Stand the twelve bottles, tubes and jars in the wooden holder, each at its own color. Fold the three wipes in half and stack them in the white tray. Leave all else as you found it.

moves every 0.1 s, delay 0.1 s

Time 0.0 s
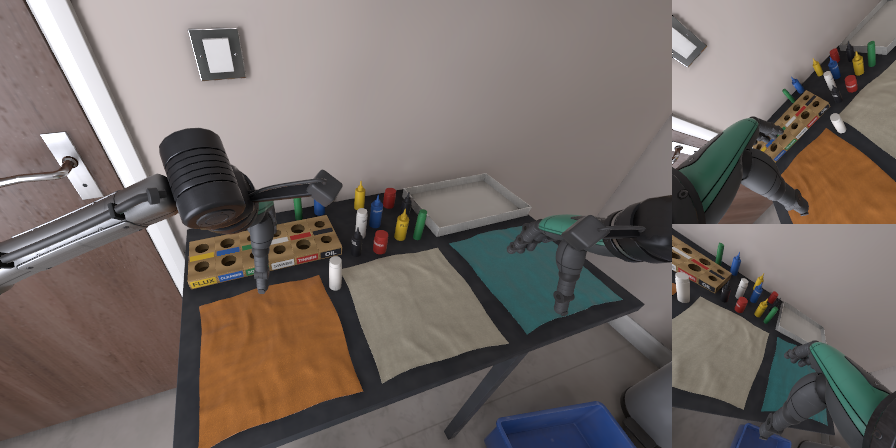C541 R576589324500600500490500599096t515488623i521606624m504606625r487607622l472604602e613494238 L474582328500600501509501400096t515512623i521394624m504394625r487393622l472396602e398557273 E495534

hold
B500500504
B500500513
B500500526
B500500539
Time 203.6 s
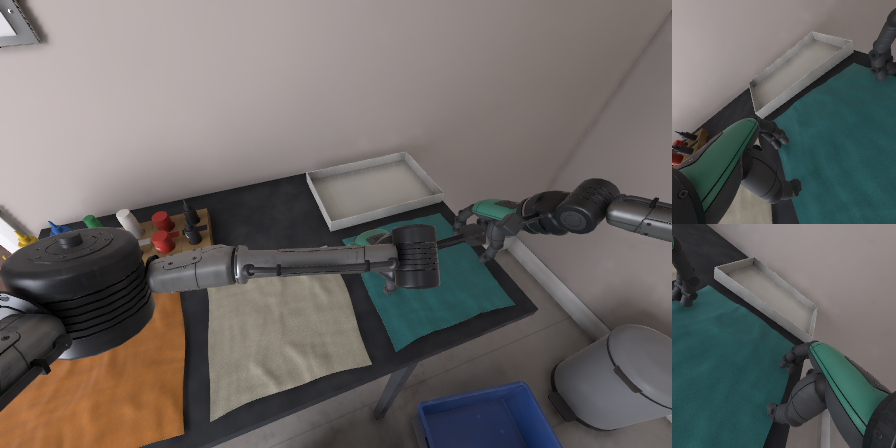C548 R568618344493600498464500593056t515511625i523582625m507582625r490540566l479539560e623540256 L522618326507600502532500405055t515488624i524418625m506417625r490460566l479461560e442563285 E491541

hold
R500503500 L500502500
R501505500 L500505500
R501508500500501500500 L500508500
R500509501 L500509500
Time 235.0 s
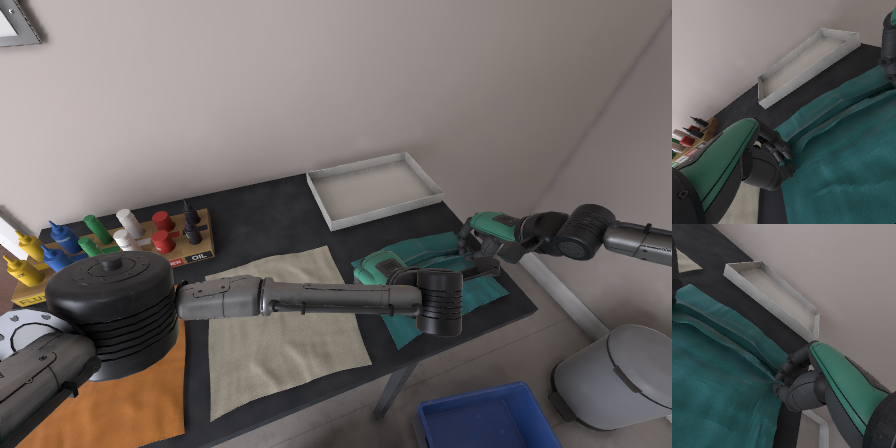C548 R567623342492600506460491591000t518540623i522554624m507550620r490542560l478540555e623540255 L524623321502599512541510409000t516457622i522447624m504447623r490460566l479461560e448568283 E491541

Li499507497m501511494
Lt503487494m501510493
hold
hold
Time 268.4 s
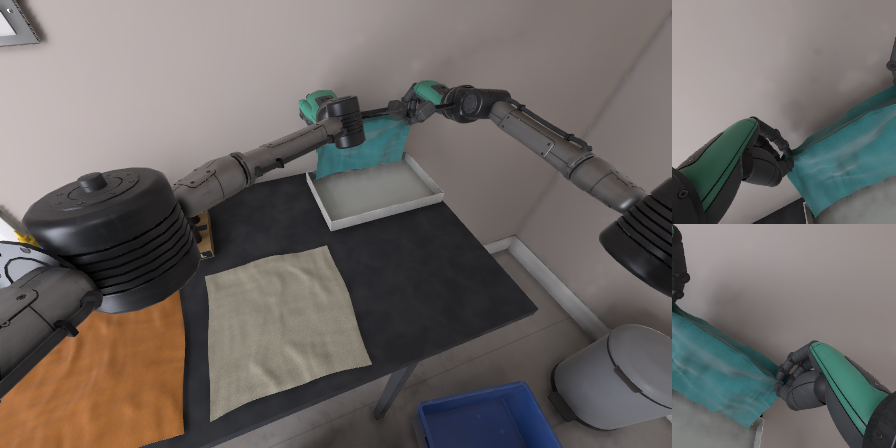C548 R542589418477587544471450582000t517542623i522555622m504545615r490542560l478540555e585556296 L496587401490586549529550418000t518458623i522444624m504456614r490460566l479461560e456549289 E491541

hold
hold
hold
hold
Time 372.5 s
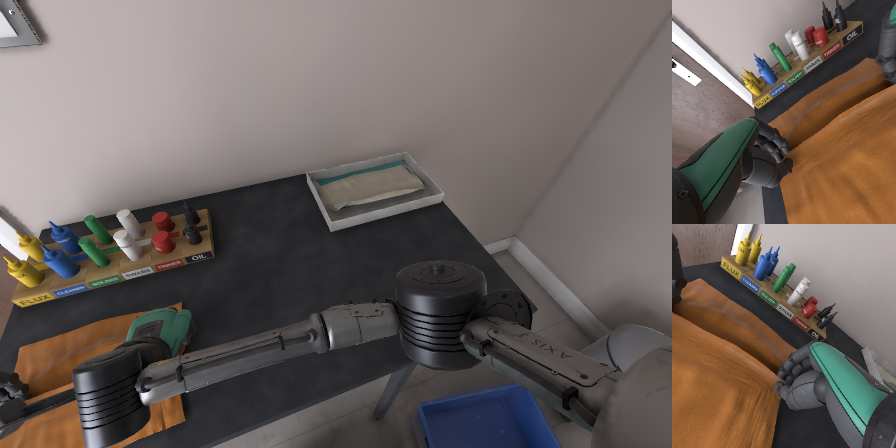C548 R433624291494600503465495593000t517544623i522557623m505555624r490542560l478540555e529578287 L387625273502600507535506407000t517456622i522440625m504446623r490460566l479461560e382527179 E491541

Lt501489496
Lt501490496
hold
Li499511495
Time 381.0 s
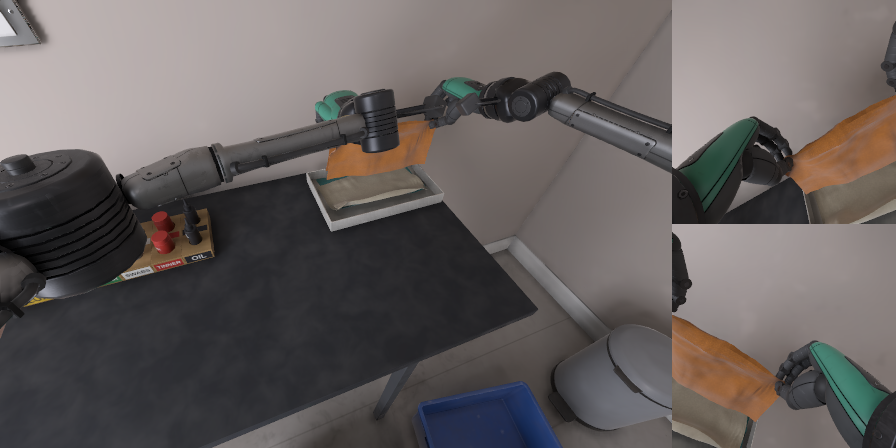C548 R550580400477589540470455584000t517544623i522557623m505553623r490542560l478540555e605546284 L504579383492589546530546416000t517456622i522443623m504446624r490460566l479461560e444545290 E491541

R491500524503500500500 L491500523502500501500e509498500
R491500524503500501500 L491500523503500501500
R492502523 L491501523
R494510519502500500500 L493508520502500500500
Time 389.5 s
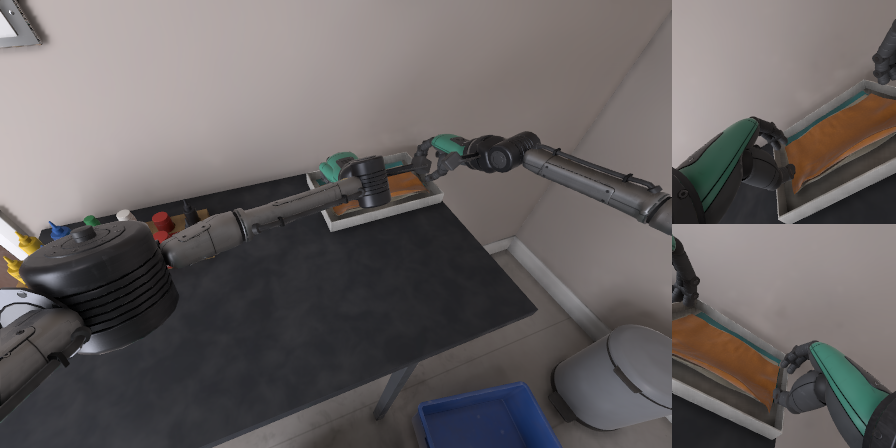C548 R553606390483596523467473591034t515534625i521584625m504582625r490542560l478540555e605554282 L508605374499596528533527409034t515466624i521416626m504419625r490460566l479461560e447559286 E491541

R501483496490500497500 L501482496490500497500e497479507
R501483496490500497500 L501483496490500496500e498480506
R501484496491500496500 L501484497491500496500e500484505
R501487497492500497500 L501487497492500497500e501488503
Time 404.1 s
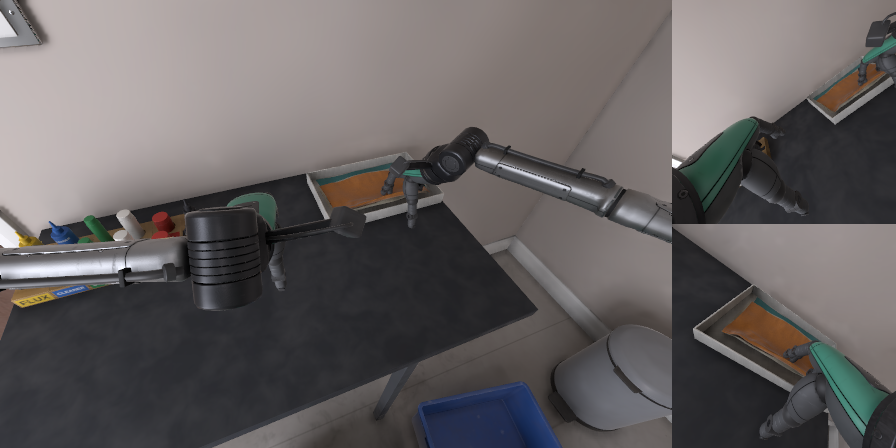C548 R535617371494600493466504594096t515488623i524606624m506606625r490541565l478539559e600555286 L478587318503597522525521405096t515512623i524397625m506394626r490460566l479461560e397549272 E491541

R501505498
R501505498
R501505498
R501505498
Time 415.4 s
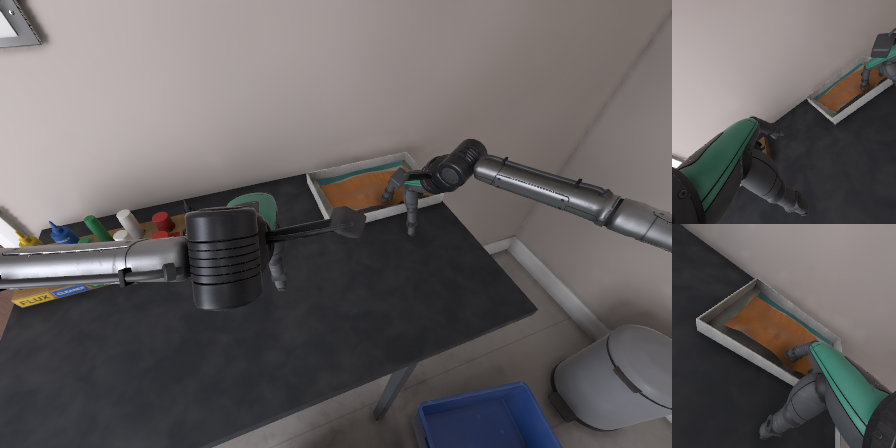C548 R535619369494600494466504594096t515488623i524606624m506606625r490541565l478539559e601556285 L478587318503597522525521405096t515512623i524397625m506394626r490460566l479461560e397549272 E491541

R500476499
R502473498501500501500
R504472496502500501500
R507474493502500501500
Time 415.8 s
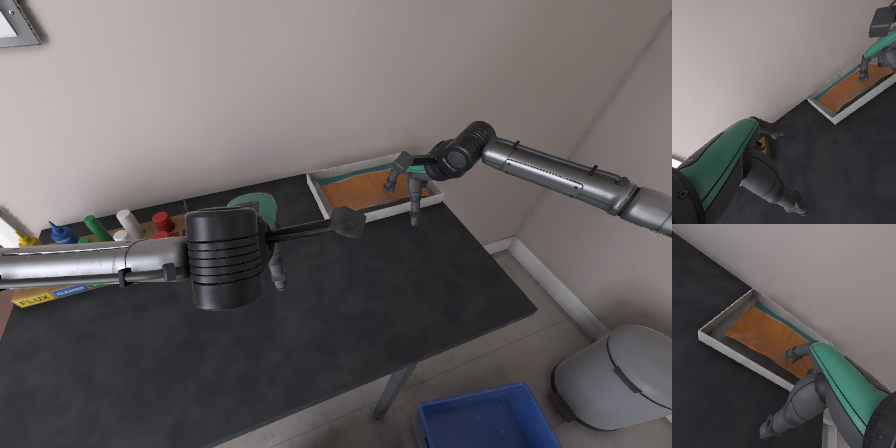C548 R536610369494600495466503594096t515488623i524606624m506606625r490541565l478539559e604553284 L478587318503597522525521405096t515512623i524397625m506394626r490460566l479461560e397549272 E491541

R509476490503500501500
R512478488504500502500
R513479487504500502500
R513479487503500502500
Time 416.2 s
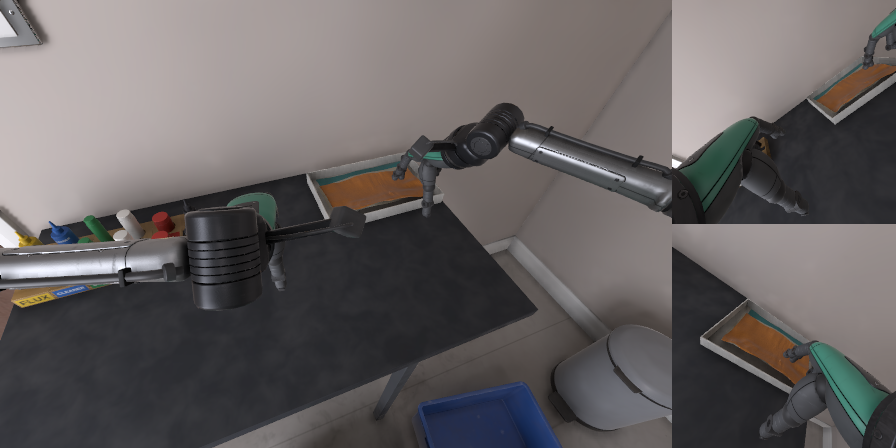C548 R541599364491600501466496594096t515488623i524606624m506606625r490541565l478539559e610548277 L478587318503597522525521405096t515512623i524397625m506394626r490460566l479461560e397549272 E491541

R513480486503500501500
R514483484504500501500
R515487481504500502500
R516489480504500502500
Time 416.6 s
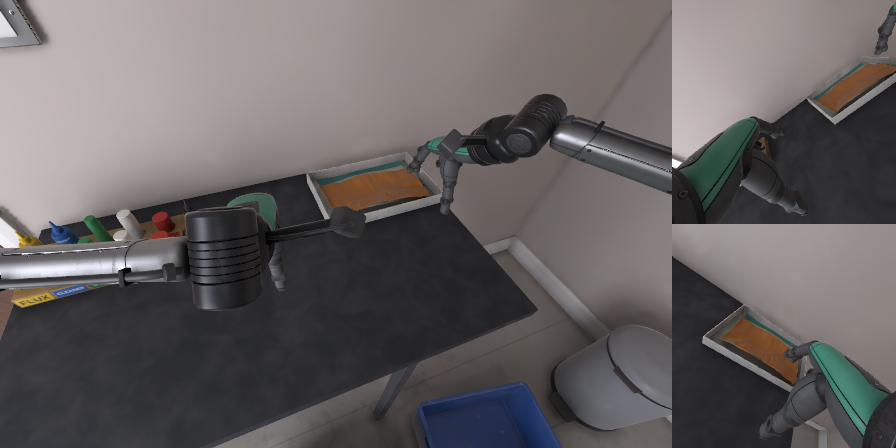C548 R546593358490599506467491594096t515488623i524606624m506606625r490541565l478539559e617544268 L478587318503598522525521405096t515512623i524397625m506394626r490460566l479461560e397549272 E491541

R517491479503499501500
R517491479503499501500
R516491481503500502500
R512493485503500501500
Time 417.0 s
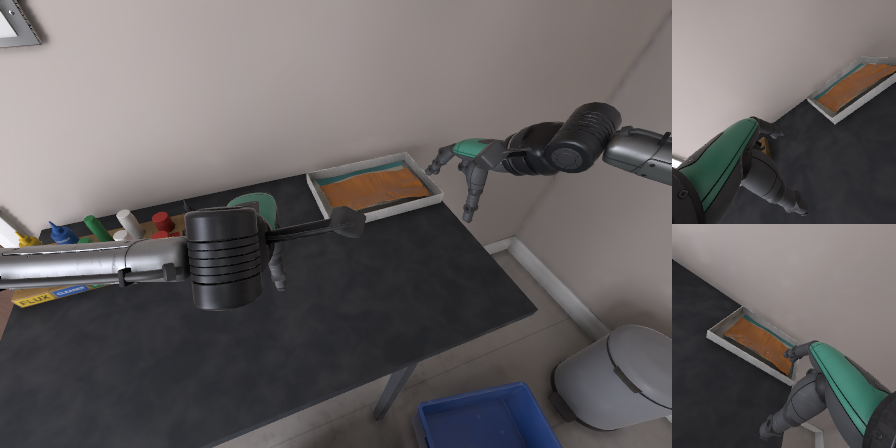C548 R553588349487598512466485593096t515488623i524606624m506606625r490541565l478539559e623537256 L478587318503597522525521405096t515512623i524397625m506394626r490460566l479461560e397549272 E491541

R508496490502500501500
R504498495
hold
hold
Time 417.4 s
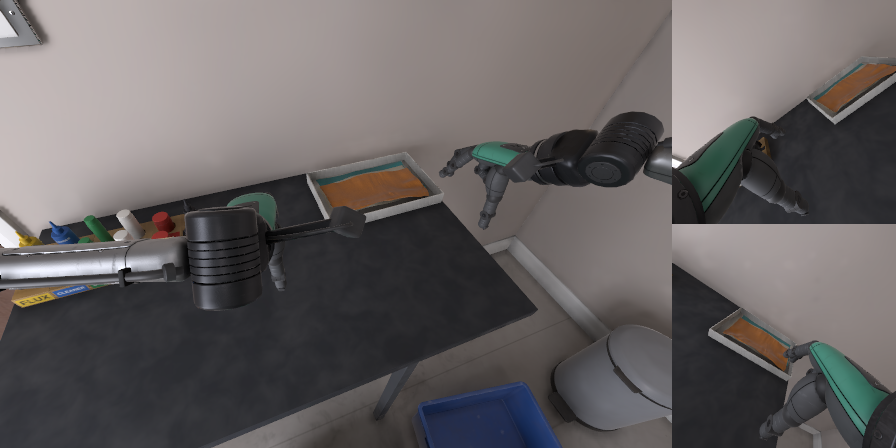C548 R555587346487598514467483593096t515488623i524606624m506606625r490541565l478539559e624534252 L478587318503597522525521405096t515512623i524397625m506394626r490460566l479461560e397549272 E491541

hold
hold
hold
hold
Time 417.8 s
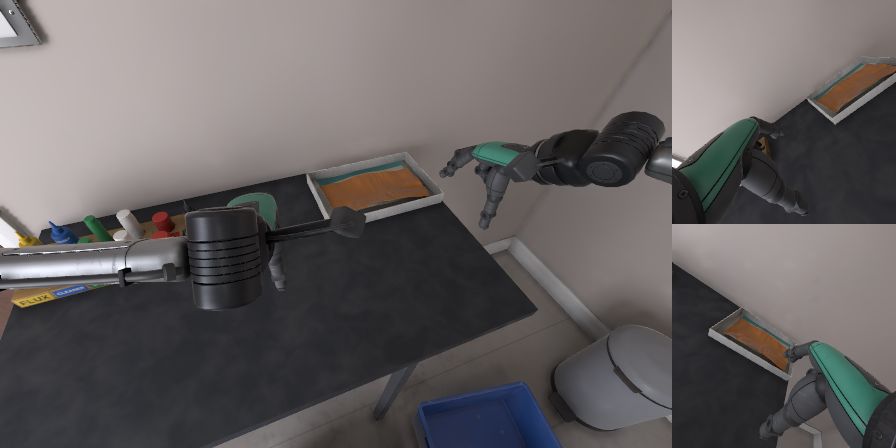C548 R555587346487598513467483593096t515488623i524606624m506606625r490541565l478539559e624534252 L478587318503597522525521405096t515512623i524397625m506394626r490460566l479461560e397549272 E491541

hold
hold
hold
hold
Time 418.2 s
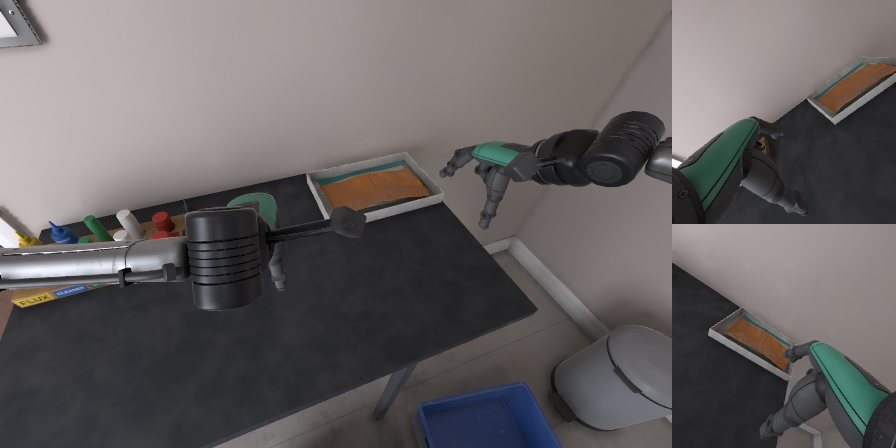C548 R555587346487598513467483593096t515488623i524606624m506606625r490541565l478539559e624534252 L478587318503597522525521405096t515512623i524397625m506394626r490460566l479461560e397549272 E491541

hold
hold
hold
hold
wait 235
done
